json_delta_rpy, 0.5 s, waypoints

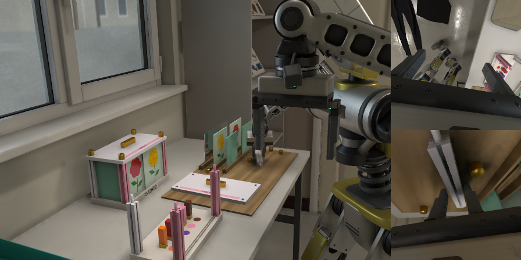R 31 -647 37, -14 -40 -91, 94 -33 0, 32. L 379 301 413, 0 0 -100, 71 -71 0, 110. Base. Camera 686 859 626, -23 -93 -28, -97 25 -4

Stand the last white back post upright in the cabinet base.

{"right": {"position": {"x": 0.0, "y": 0.0, "z": -10.0}}, "left": {"position": {"x": 0.2, "y": -0.4, "z": -0.1}}, "base": {"forward": -0.4, "left": 0.0, "turn_left": 0.0}}
